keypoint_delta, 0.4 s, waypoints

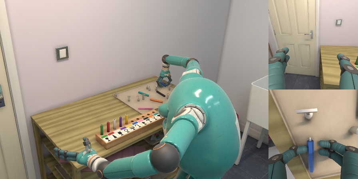R 267 971 2020, -1 100 1, -90 0 -44, 26, tips 0 -22 129, 12 21 130, -12 20 130. L -257 772 979, -72 5 70, 70 6 71, 126, tips 0 75 145, 12 -74 147, -12 -74 147. Base. Camera 977, 1 45 89, 100 -3 0

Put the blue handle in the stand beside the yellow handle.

R495505497496500498504500502t500500501i500500500m500500500 L500500500 B500500500
